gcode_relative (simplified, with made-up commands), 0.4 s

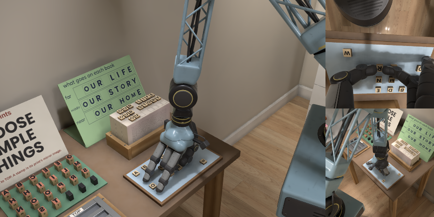R 510 7 797, 2 6 -100, 29 96 6, 11, tips 0 -18 157, 30 114 166, 0 16 160, -30 112 167. Camera 131 787 1608, 40 -73 -56, -88 -47 -2

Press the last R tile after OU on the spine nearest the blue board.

G91 G1 X6.9 Y-2.0 Z25.6 A0.3 B0.0 C0.0 S0.0
M100 (index) 0.0 -3.8 2.8
M100 (middle) 0.0 -1.0 0.2
M100 (ring) 0.0 -4.1 2.2
